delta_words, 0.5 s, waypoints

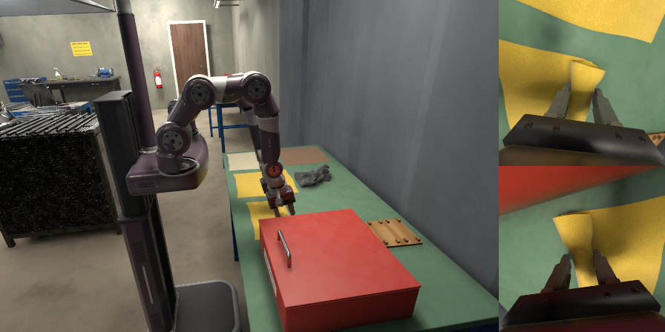R 112 606 889, 23 97 3, -97 23 -12, 43. L 95 607 1008, 23 97 3, 96 -23 13, 43. Base. Camera 631, -2 40 92, 100 4 0

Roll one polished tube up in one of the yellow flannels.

R left 2 up 27 tipnear 1 tipleft 7 L left 2 up 27 away 1 tipnear 1 tipleft 7 B500500500
